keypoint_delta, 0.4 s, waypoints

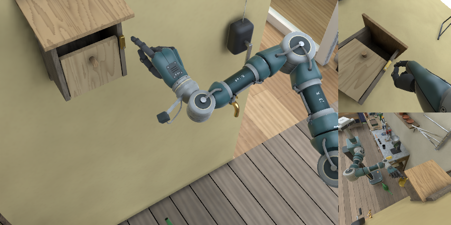R -66 840 833, -58 37 73, -27 -93 26, 0, tips 33 78 95, 29 110 122, 5 40 64, -10 38 58, -22 37 54. Camera 2320, 0 80 60, 100 0 0

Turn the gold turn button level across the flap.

R472499499501501500501501500i499500500m500500500r500500500l500500500
